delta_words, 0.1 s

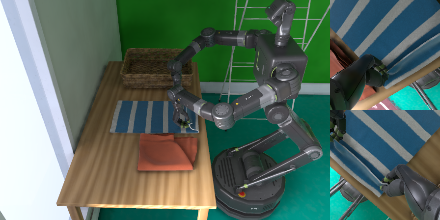R 134 1041 1428, 75 65 -10, -66 73 -19, 0, tips 15 39 125, 22 51 126, 3 46 124, -13 47 122, -27 49 110. L 130 1041 1201, 74 67 -7, 67 -74 -6, 0, tips 15 -45 122, 20 -61 126, 5 -58 125, -12 -52 122, -28 -54 109. Base. Camera 1080, 0 62 78, 100 0 0

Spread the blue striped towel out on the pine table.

R right 8 down 1t504534483i497478489m502494496l500500500 L right 8 near 1t504477488i500519493m500509496r500500500 B500500500
